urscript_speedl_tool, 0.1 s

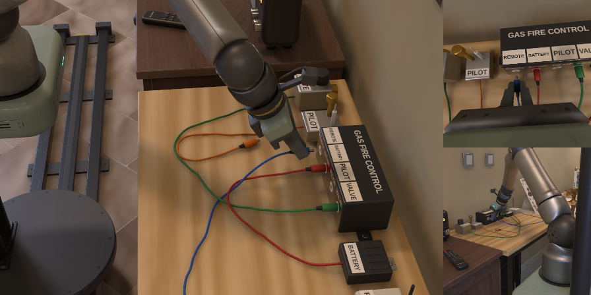R 141 788 843, 51 86 5, 10 0 -99, 13. Base. Camera 838, 0 68 73, 100 0 0

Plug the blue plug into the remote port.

speedl(in_tool([0.031, 0.000, 0.020, 0.00, 0.00, 0.00]), a=5)
rq_move(255)
set_base([0.000, 0.000, 0.00])
